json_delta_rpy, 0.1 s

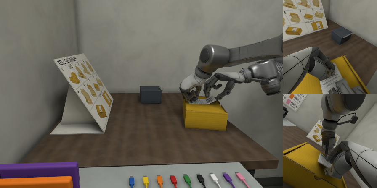R 577 -24 98, 50 -6 -86, 86 -8 51, 21, tips 15 30 134, 26 67 135, 7 68 135, -11 43 71. L 649 -37 85, -34 -47 -81, -94 17 30, 0, tips 17 -43 134, 25 -54 135, 6 -48 131, -11 -45 65. Base. Camera 799 795 315, 10 -96 -26, -99 -10 1

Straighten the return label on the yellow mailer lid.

{"right": {"position": {"x": -0.7, "y": -0.1, "z": -0.7}, "rotation": {"roll": 0.1, "pitch": 1.8, "yaw": 0.0}, "grip": 0.19}}
